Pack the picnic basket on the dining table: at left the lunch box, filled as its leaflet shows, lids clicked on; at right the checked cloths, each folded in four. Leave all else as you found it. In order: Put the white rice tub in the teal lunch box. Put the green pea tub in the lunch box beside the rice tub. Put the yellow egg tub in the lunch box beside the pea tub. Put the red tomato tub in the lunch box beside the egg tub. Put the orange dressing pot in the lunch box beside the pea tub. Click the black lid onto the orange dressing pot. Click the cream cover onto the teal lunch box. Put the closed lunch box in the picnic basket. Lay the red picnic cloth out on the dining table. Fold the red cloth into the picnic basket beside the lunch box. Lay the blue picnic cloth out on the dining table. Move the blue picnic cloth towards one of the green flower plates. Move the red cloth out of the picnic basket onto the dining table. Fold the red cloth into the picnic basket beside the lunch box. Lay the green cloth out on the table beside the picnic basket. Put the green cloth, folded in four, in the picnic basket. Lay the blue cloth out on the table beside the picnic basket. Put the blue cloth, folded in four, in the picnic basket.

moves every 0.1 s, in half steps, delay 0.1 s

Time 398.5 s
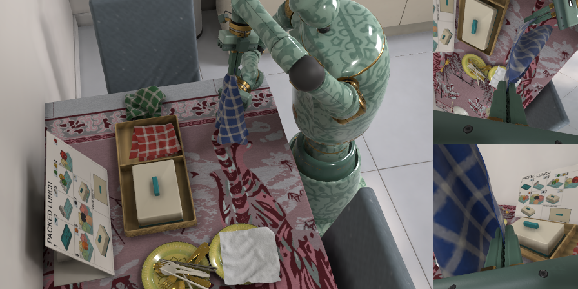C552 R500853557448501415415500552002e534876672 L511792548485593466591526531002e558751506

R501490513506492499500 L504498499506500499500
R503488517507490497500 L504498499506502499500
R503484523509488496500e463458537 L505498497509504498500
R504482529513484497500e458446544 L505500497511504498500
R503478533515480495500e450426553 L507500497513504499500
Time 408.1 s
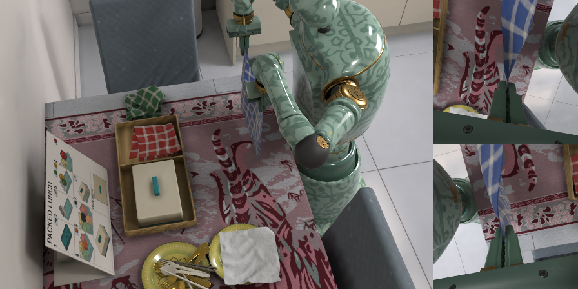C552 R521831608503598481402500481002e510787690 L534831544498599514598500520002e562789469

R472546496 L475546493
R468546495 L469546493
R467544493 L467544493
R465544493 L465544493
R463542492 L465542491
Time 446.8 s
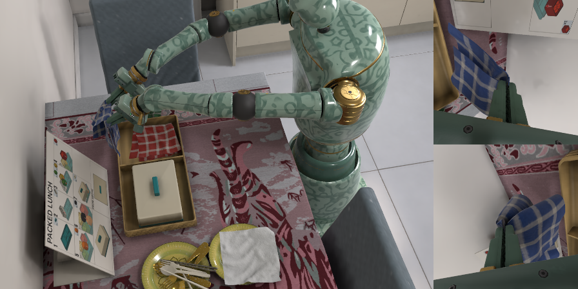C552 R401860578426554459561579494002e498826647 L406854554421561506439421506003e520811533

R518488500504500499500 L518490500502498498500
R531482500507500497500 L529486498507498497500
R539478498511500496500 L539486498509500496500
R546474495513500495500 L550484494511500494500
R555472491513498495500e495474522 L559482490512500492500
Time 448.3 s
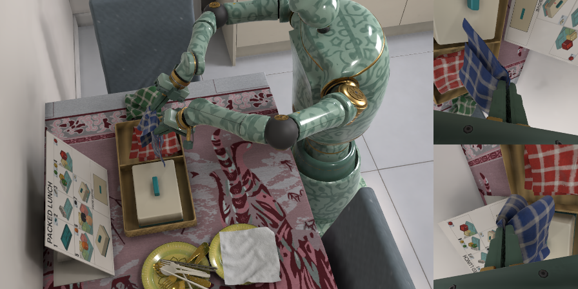C552 R447849558436572473572568512002e497816644 L453848533430569519428431487003e546786482

R574502448503500495500 L574506448e566518438
R573504446503498495500 L573504446503500495500e569516445
R573504446503498495500 L572504448504500493500e573526446
R570508449503500495500 L572510450502500492500
R565510452503500495500 L566514451501500494500
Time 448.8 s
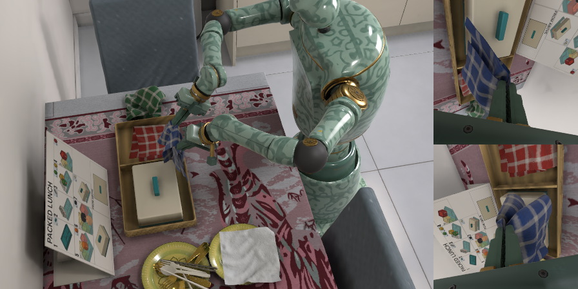C552 R468851542440576475576564514002e500814630 L473850517434572520425436486003e565792466

R562516456503500495500 L563518454503500495500e569540464
R558522459503500497500 L558524459
R553528460 L553530460501500496500
R548532465500500498500 L548534467
R543538472e512510480 L545538473e550540486
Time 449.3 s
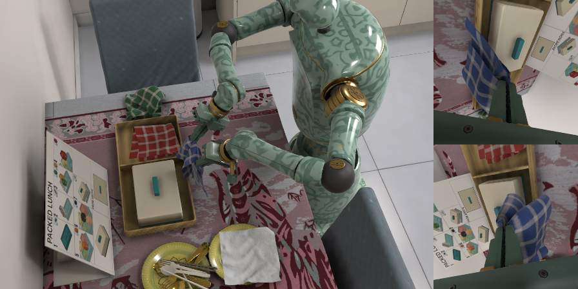C552 R481857532442578476577562515002e505816617 L486857507436574521423438485003e582801459

R537544479e516516475 L538544477
R534546483 L534546483
R535546489 L533544489500500498500
R534544495500500498500 L534544493
R535544497 L535544497500500498500e527530500
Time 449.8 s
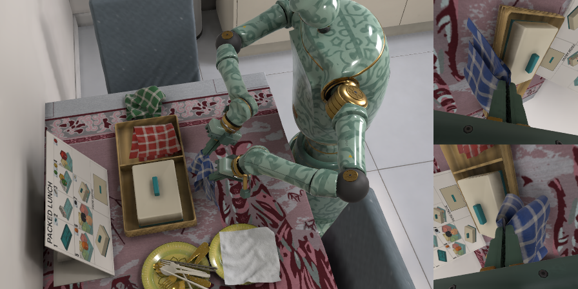C552 R490870528443578476578561515002e509822612 L496869503437574522423439485003e592808457

R536540502 L536542502500500498500
R540540506500500498500 L540540506501500496500
R539536508501500496500 L539536508501500496500
R541536509503500495500 L543536511501500496500
R543534509503500495500 L545534510501500494500
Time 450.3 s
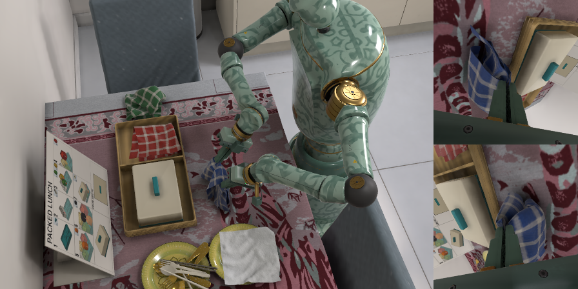C552 R500880529445580477579559515002e511827611 L506880504439576522421441484003e598813456

R547534512501500494500 L545532510501500494500
R545532511501500494500 L545532511501500494500
R543532511501500494500 L545534511501500494500
R543534509501500494500 L543534509501500494500
R543532509501500494500 L543532509501500494500
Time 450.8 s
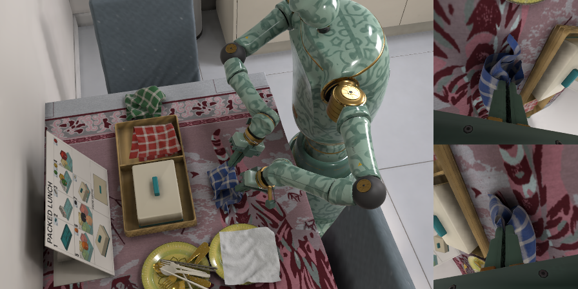C552 R513890532449583478582555516002e513833610 L519890507443579523418445484003e605816457

R541532509501500494500 L541530509501500494500
R539530508501500494500 L539530508501500494500
R539528508 L537528508501500494500
R535524507503500497500 L535526509501500494500
R533524507 L533524509
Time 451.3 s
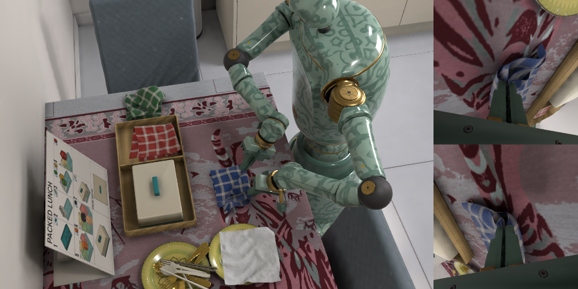C552 R523897533452585479584551516002e516837608 L528897508446581524416449483003e609817457

R529520508501500496500 L531520507
R527516508e510522502 L527516506500500498500
R521512507e511528504 L521512507
R518508504e510524502 L517508506
R512506502e506514499 L514506503
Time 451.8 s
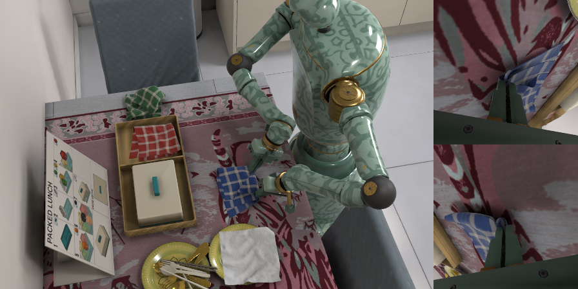C552 R529901535454586479585550516002e518843608 L535901510447581524415450483003e611817458

R510504502 L510504502
R506500501
hold
hold
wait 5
R500500500500500500528 L500500500500500500527
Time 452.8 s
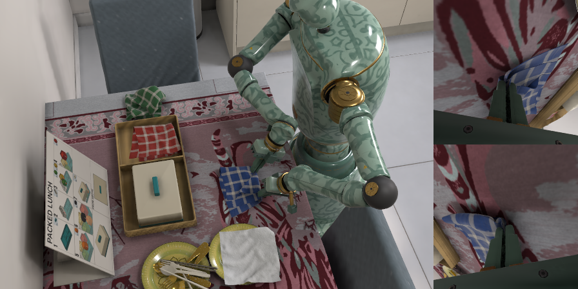C552 R530902535454586479585550517002e519844608 L536901510447581524415450483003e612817458

hold
hold
hold
hold
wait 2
R502492502500500498500 L500496502500500498500
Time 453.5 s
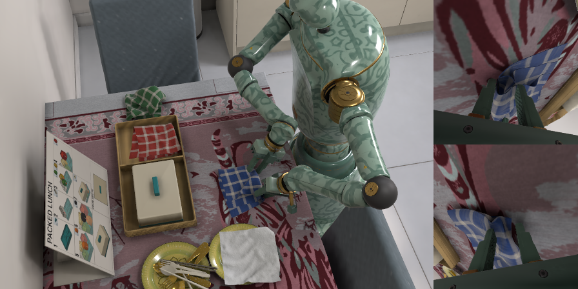C552 R530902535454586479585550517030e519844608 L536902510447581524415450483030e612817458

R503486503501500496503 L502492500499500496503
R505478503501500494500 L502488500499500494500
R505474503502498492500 L502484500499500494500
R503466507504496491500 L502480498500500492500
R501464515504492491500 L504478499501498488500
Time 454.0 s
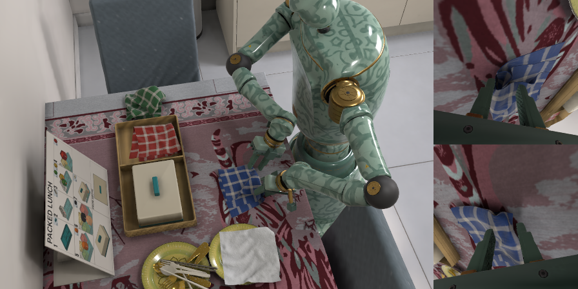C552 R531895536460590480588543520033e517841609 L536898509453585523412456483033e613817458

R497464522506486489500 L504476499501498488500
R492466527508482490503 L504476501502500488500
R487470534510476490500 L500476502502498490500
R483474539512472490500 L495476503502494490500
R481476543514468493500 L491474506502492490500
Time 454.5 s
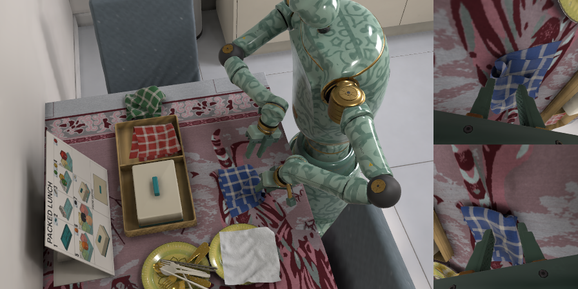C552 R529888544472594481586533538036e509836618 L536892510460589523409465480033e613816458

R480476545514468493500 L486472507502490492500
R480474547514468491500 L481472510503486495500
R480474545514468491500 L477472513503482495503
R478476544512468490503 L473472513503482495500
R478476546512468490500 L473472513504482493500
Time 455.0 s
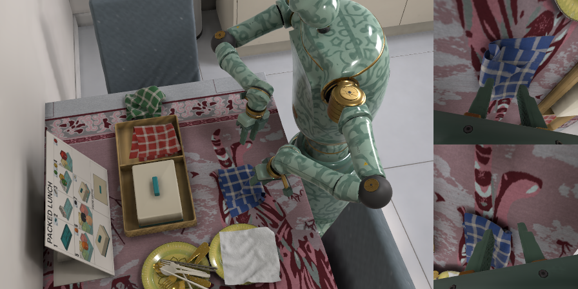C552 R524881556485598486572520566036e502832630 L531884513463591521410471467036e605815457

R480474547514468491500 L473470513503482495500
R480474545514468491500 L475470513503482495500
R480474545514468493500e489488532 L475472513503482495500
R480476545511468494500 L473472513503482495500
R480478545511466496500 L471472512503482495500
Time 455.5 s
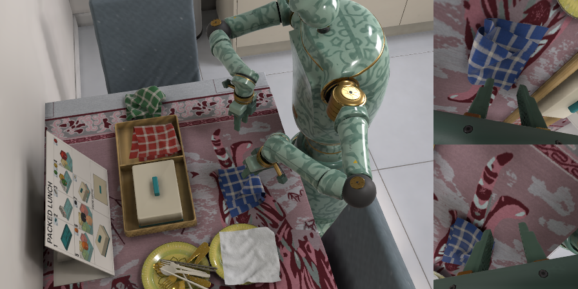C552 R518874568496600495550507587039e499828640 L524877516465592517416477451036e594813456

R479478541509466498503 L470474514505482497500
R482480537506466501500 L468476518505482497500
R485482534503466503500 L463478521504482499500
R483484531501466504500 L459482522506482501500
R483484531499466506500 L458484524506482501500
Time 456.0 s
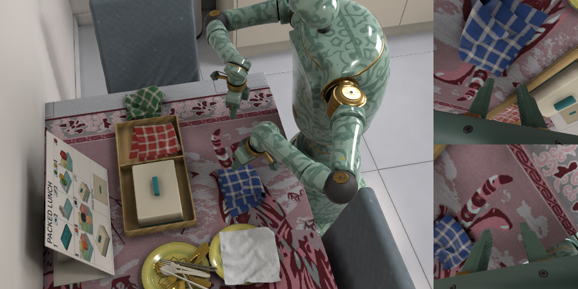C552 R513869578496600498519503598042e498826649 L514871521465592515425482436036e581810458

R486484530498466508500 L456484525506482501500
R486484530498466508503 L453486527505482503500
R486484530498464508500e503512533 L453486527505482503500
R486484530498464508504e503516533 L453486527505482503500
R486484528498466508500 L453486527505482503500
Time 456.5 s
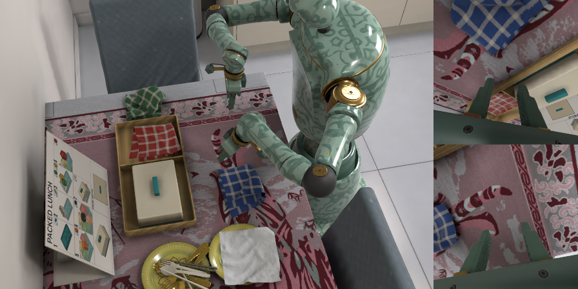C552 R509865586490599494486505599046e498828658 L501867528461591514437485424036e567809463

R486486528498466508500 L453488527505482503500
R484484529498466508500 L454486525505482503500
R486484530498464508500 L453484527507482504500
R486484528499464506500 L453486527507482504500
R486484528499466506503 L453486527505482503500
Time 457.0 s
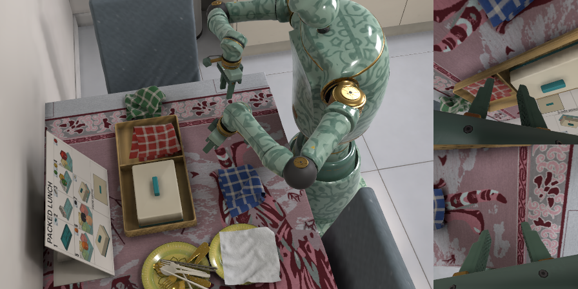C552 R505861594487598489454504589046e500830667 L489864536457589512452488413036e555808470

R486484530496466507500 L453486527505482503500
R486484530496464507500 L453486527505482503500
R486484528498464508500e514520530 L454488525505482503500
R486484528498466508500e515522526 L454490523505482503500
R488486526496468507500 L457494521503484503500
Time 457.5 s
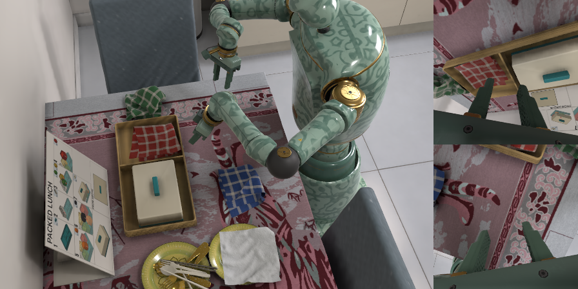C552 R501856602485597482428502569049e504835676 L476861543453588509467492406036e544808478

R489486524492468507503 L456496523503484503500
R490484520486470507500 L455498521503484503500
R492484517482472506500 L455502519503484503500
R493486513480474506500 L457504520502484500500
R494488511476474507500 L459506520502486500500
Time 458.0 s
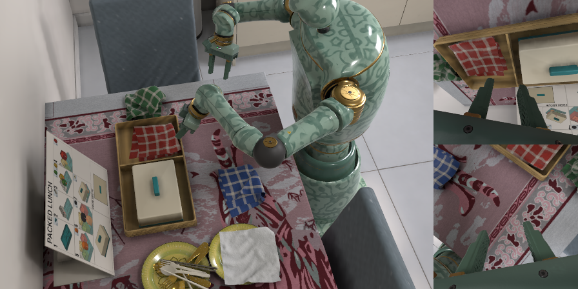C552 R498853607487593465411504546052e510845683 L464861549452587504482495402036e535809488

R494486509474476507500 L457508518502486502500
R494486509474476505504 L457508518502486502500
R494486509474476505500e539556492 L457506518502484502500
R496486511474476507500 L457506520502484500500
R496486511474478507500 L457506520502486500500
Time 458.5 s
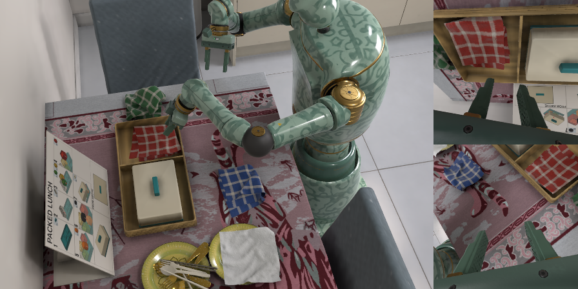C552 R497849610492581441403507523056e521860683 L452864554451587499496496400036e528811500

R496484509472478504500 L457506518502486502500
R496484509472476504500 L457506518502486502500
R498484512474476507504 L457506520502486502500
R497484514474476507500 L457506520502484502500
R498484512474476507500 L457508518502484502500
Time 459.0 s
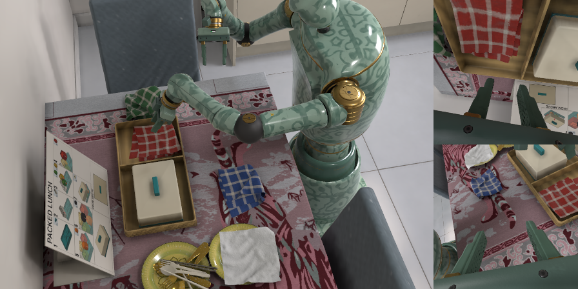C552 R495845613504563423400505499060e527869679 L440866559451587494510498401036e522813515

R498486510476480505500 L464506515502488500500
R498488508481484502500 L471504512502490500500
R499490506487488501500 L478502510502492502500
R501492506491490502500 L484502507500494502500
L493500503
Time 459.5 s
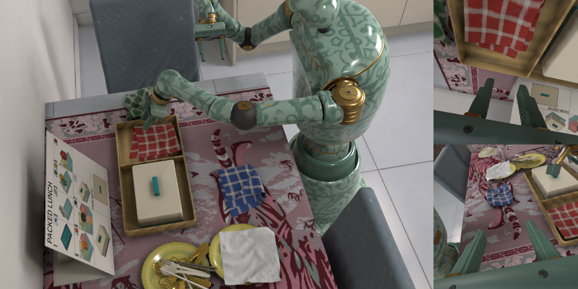C552 R495842615514551415401500484060e529871677 L433868563452587490519500402036e520815528

R500498500498500502500
hold
R502500498500500500500
R502500500
hold
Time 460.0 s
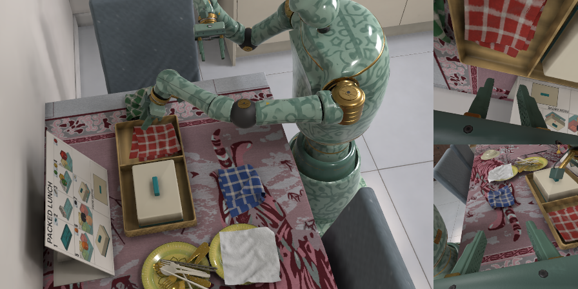C552 R495842615514550414401499484060e529871677 L433868563452587490519499402036e520815528

R500504500 L500504500
R500516500500500498500e499508526 L500518500e495510495
R498532500e496518548 L500536502e488524487
R498546500e497528553 L498550500500500498500e485538483
R498554500e503534542 L498554500e485542483
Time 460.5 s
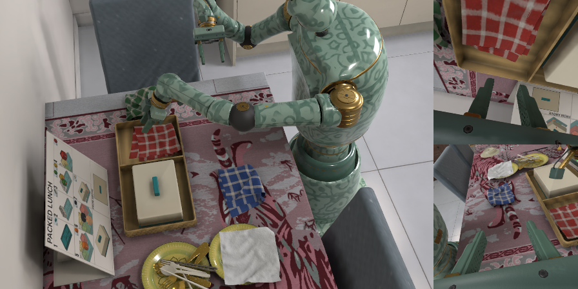C552 R494849615515550415401501484060e529875684 L432875563452587490519499402036e518820526

R500548500e500538527 L502548500e486540481
R502542500e495542513 L502540500e486538481
R502540500e494542509 L500540500e486538481
R502540500e492542510 L500540500e486536481
R502540500e492544509 L502540500e484538480
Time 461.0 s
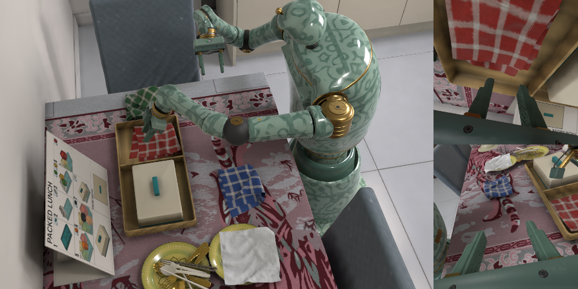C552 R494863615514550415401500484060e528886689 L432889563452587490519499402036e514831521

R502536500e492540510 L502534500e484534478
R504524501e485532513 L502522500500500502500e486526481
R504508501500500502500e488516510 L502504500e491510486
R504500499
hold
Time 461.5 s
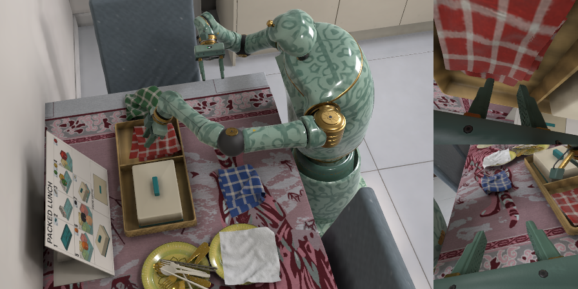C552 R495867615514550415401499484060e525893691 L432892563451587490519499402036e511836517

hold
hold
R500500500 L498504498501500496500
L497506497504500493503
L493510494504500489500
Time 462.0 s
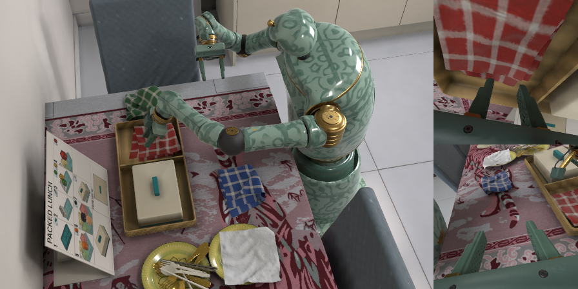C552 R495867615514550415401500484060e526893691 L432893563454588491519500402039e511837518

L490514492503500486500
L490518492503500484500
L488522491504500482500
L488524491504500482500
L493524494503498484500
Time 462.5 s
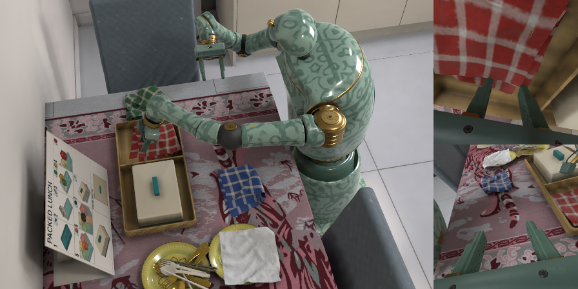C552 R495867615514550415401500484060e526893691 L429899560468594494519500402039e510840528

L497520495504500489500
L498516498501500494500
L498512498501500496500
L500508500
hold
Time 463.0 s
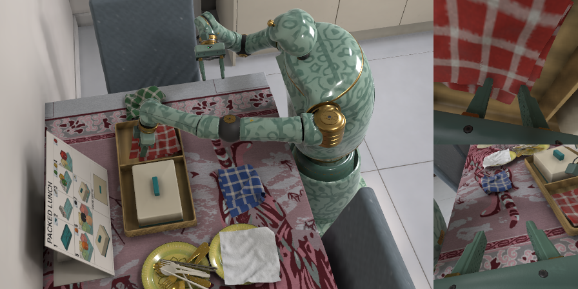C552 R495867615514550415401500484060e526893691 L428903560475597496519501402039e510843537

hold
L500498500500500500497
L500498500500500500496
hold
L502500498500500500503
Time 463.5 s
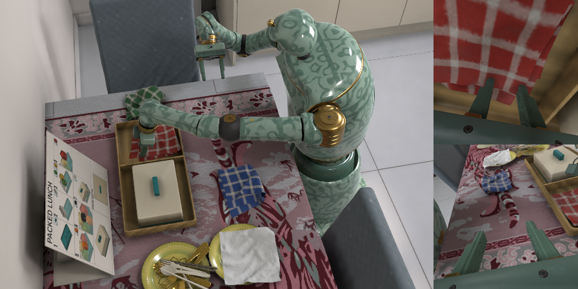C552 R495867615514550415401500484060e526893691 L428903560475597495519501402035e510843537

hold
L500498500
hold
hold
hold
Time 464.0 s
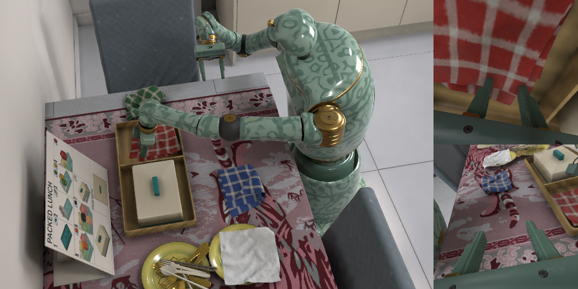C552 R495867615514550415401500484060e526893691 L428903560475597496519501402038e510843537

hold
hold
L502498498
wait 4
L500502500
hold
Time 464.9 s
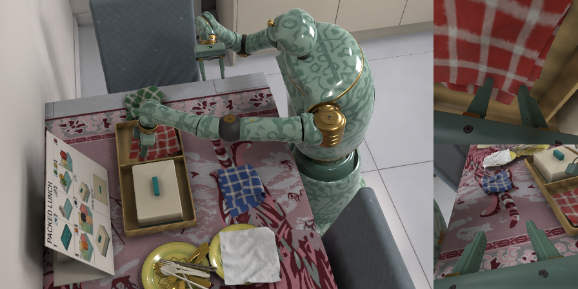C552 R495867615514550415401500484060e526893691 L428903559475597496519501402038e510843537

L500504500
L500504500
L500504500
L500506500
hold
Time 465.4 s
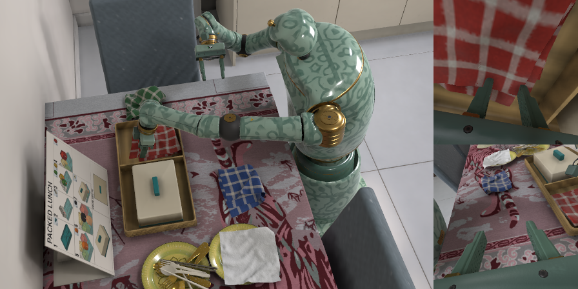C552 R495867615514550415401500484060e526893691 L428904559475597496519501402038e510844538

hold
L498504498500500500492
hold
L500504500
hold
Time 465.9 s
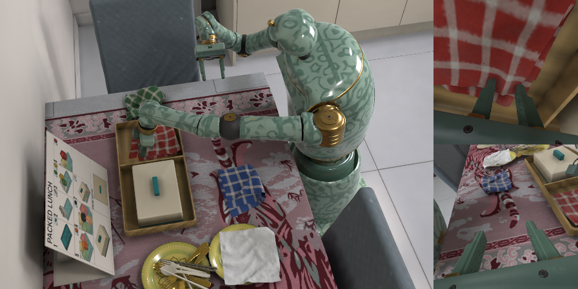C552 R495867615514550415401500484060e526893691 L427904559475597496519501402030e510844539

L500504500500500500494
hold
hold
hold
L502504500500500500493
hold
